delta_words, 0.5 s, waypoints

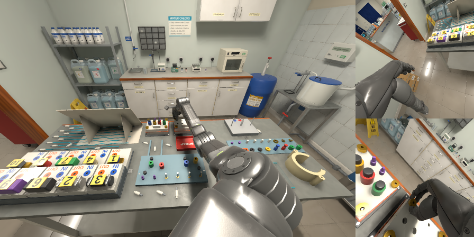R -14 564 734, 0 100 0, -31 0 95, 15, tips 13 32 124, 23 63 125, 6 62 124, -10 40 63, -21 39 57. L -550 154 -295, 0 100 0, 75 0 -67, 96, tips 15 12 123, 21 -106 124, 4 -106 125, -13 -107 122, -28 -104 102. Base. Head -48 38. Camera 640, 0 61 79, 100 0 0

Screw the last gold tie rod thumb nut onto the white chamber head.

R left 2 up 1 away 1 cw 57 close 15t504513496i499495498m500498499r500500496l500501496 L left 2 down 1 B500500500
